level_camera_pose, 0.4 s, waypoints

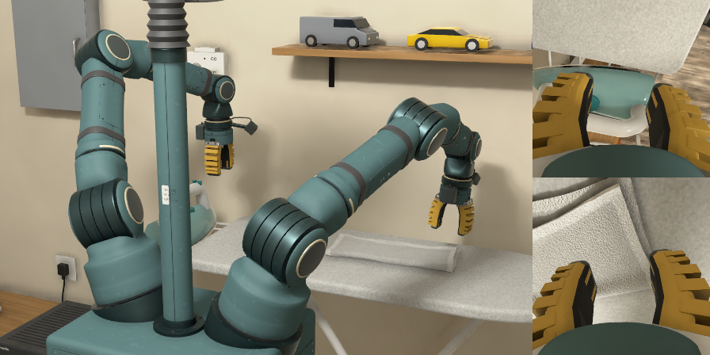R 425 556 1706, -9 100 4, 84 9 -54, 46. L -118 445 1844, 1 100 2, -39 2 -92, 46. Camera 1521, 0 25 97, 100 1 0
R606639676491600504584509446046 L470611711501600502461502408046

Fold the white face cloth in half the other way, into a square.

R606639675491599504592510462044 L459609712499600500461500408044
